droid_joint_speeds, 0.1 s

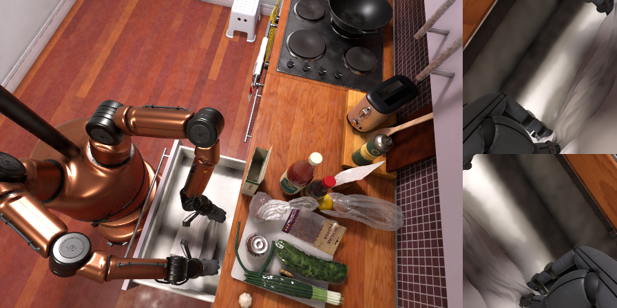R joints -11 96 35 49 -67 25 1, 563 232 749, 0 1 -100, 56 83 1, 1, tips 12 27 105, 16 42 105, 4 40 106, -11 39 102. L joints 47 55 22 122 -148 55 137, 427 338 735, 0 0 -100, -78 -63 -1, 5, tips 12 -25 105, 14 -42 105, 4 -43 105, -11 -38 103. Torso joints 100. Camera 549 261 1833, -29 24 -93, 52 85 6

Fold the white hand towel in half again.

[0.00, 0.00, 0.00, 0.00, 0.00, 0.00, 0.00, 1.00, 0.000, 0.000, 0.000, 0.000, 0.000, 0.000, 0.000, 0.000, 0.000, 0.000, 0.000, 0.000, 0.00, 0.00, 0.00, 0.00, 0.00, 0.00, 0.00, 1.00, 0.000, 0.000, 0.000, 0.000, 0.000, 0.000, 0.000, 0.000, 0.000, 0.000, 0.000, 0.000, 0.000]
